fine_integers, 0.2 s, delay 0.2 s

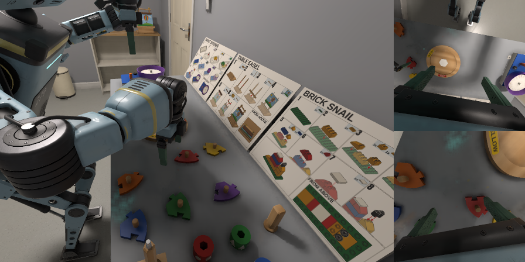R 518 -303 68, 1 0 -100, 55 83 0, 110. L 432 26 314, 0 0 -100, 0 100 0, 110. Base. Camera 435 -776 488, 27 77 -58, 96 -29 7
51848,-30346,6850,9033,30021,15,11000,43162,2615,31426,-30,31414,-3,11000,0,0,0

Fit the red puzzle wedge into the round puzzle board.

52594,-30093,7098,9033,30022,12,7000,43125,3427,31381,-27,31415,-5,11000,-2,-17,-1
